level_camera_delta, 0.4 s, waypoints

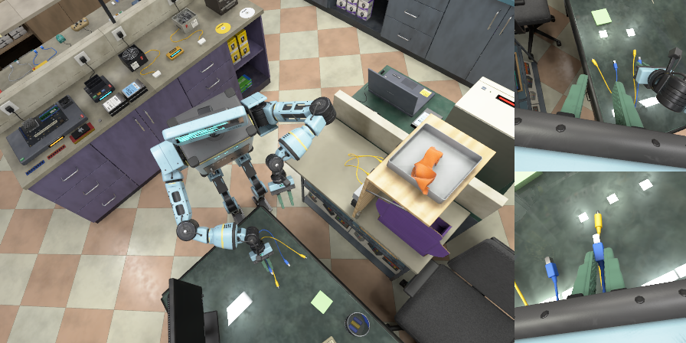R -174 1623 288, 31 74 -59, -89 1 -45, 12. L -58 1352 520, 20 73 -65, -96 0 -28, 34. Base. Camera 1677, -13 88 45, 99 14 0

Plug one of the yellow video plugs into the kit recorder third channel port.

R434514486500531501488 L500500500 B500500500
